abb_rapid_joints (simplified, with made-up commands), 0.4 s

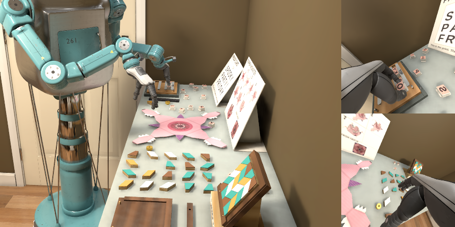R joints 46 -3 -58 91 3 -97 58, 478 51 197, 0 0 -100, 100 0 0, 96, tips 15 -12 123, 21 106 124, 4 106 125. L joints -41 18 32 125 -6 -97 122, 106 551 81, 19 18 -96, 68 -73 0, 9, tips 15 -31 124, 16 -64 125, 6 -44 63. Torso joints 408. Base. Camera 1551 -892 733, -65 66 -38, 70 71 3
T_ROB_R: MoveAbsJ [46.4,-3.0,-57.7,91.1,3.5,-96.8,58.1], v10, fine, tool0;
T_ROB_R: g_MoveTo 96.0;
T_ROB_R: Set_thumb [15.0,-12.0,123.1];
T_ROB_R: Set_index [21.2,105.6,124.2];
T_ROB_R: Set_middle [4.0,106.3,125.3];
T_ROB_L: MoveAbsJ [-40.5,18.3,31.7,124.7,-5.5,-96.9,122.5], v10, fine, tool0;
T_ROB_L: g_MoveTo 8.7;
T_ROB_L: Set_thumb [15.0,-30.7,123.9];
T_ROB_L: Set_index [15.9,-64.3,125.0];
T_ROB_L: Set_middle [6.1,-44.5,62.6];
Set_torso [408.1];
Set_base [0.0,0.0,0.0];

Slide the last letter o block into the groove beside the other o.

T_ROB_L: MoveAbsJ [-40.1,17.9,30.8,122.9,-6.4,-95.3,122.9], v30, fine, tool0;
T_ROB_L: g_MoveTo 0.0;
T_ROB_L: Set_thumb [17.0,-44.6,120.1];
T_ROB_L: Set_index [17.6,-51.0,121.1];
T_ROB_L: Set_middle [6.1,-44.5,62.5];
Set_base [-0.2,0.0,0.0];
